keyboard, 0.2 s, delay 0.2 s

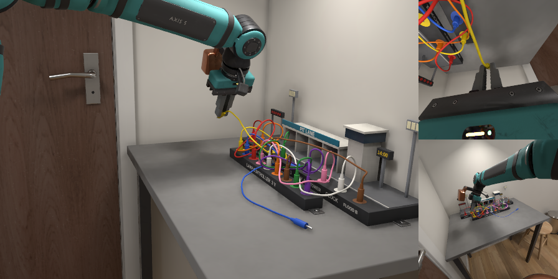R 37 205 1100, -20 88 44, -89 2 -45, 10. Camera 342, 0 25 97, 100 -1 0

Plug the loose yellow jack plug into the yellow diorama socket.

> d19 r7 s2 k7 q14 l9 x10
